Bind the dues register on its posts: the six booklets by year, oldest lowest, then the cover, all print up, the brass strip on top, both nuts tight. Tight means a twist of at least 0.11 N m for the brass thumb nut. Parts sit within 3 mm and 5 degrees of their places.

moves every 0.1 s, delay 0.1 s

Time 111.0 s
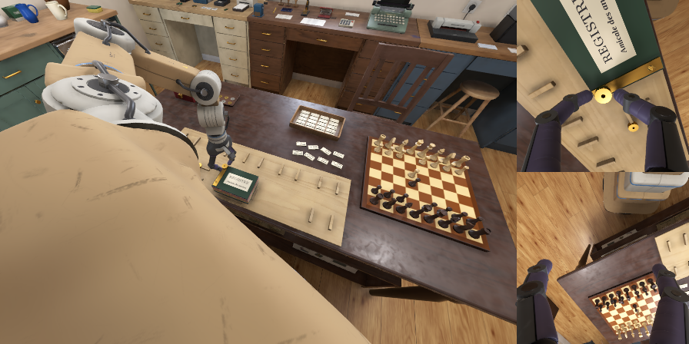C556 R598572232500600500438500579126t500426646i500574647e605497179 L466640352500600499440499420025t500521646i500480646e421542352 E552556

L499499498500445500500t500496500i500504500
L500499498500464500500t500496500i500504500
L500498499500490500500t500499500i500501500
L500498499500522500500t500497499i500506498
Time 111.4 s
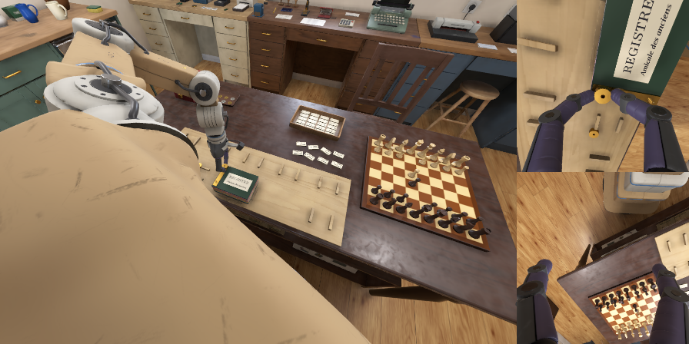C556 R598572232500600500438500579126t500426646i500574647e606497179 L466641352500600499487499401018t500518646i500483647e420542352 E552556

L500498499500547500500t500494498i500511496
L500499499500560500500t500492497i500512495
L500499498500564500500t500491497i500512496
L500498498500564500500
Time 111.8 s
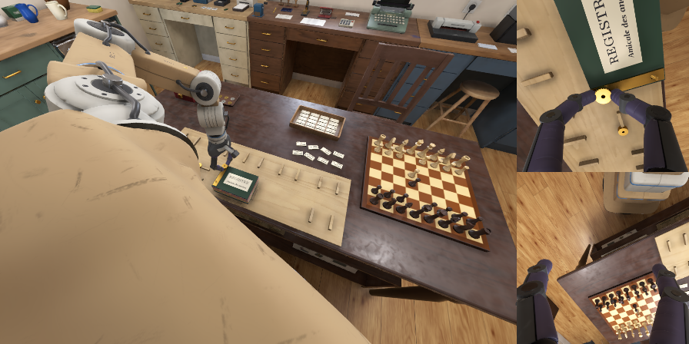C556 R601571233500600500439500579126t500426646i500574647e608496180 L469639353499600499422498437015t500517646i500485646e424541353 E552556

L500498498500562500500
L500499498500562499500
L500499498500563499500
L500498498500564500500
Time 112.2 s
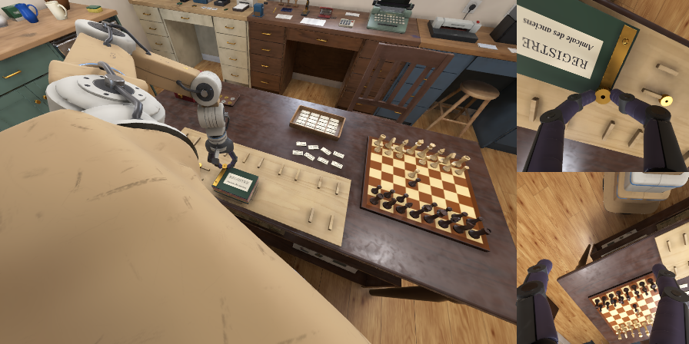C556 R601571233500600500439500579126t500426646i500574647e608496180 L469639353499600499400499509015t500516646i500484646e424542353 E552556

L500498498501564500500
L500499498500563500500
L499499498500563500500
L499498498500563500500
